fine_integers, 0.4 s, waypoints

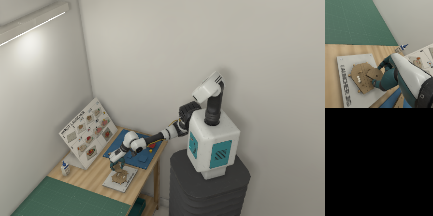R 383 -372 65, 2 1 -100, 100 6 2, 22, tips 15 21 125, 15 70 125, 7 45 62, -10 43 56, -22 42 51. Base. Camera 533 901 1450, -26 -76 -59, -95 32 1
38344,-37235,6467,21474,22786,277,2186,1507,2080,12453,1540,7001,12536,655,4530,6242,-1007,4280,5613,-2175,4152,5131,0,0,0

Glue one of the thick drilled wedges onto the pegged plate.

39839,-35861,6522,26756,16089,100,686,1602,3361,12237,1690,5724,12254,657,4533,6234,-1019,4308,5594,-2108,4065,5198,1,8,3
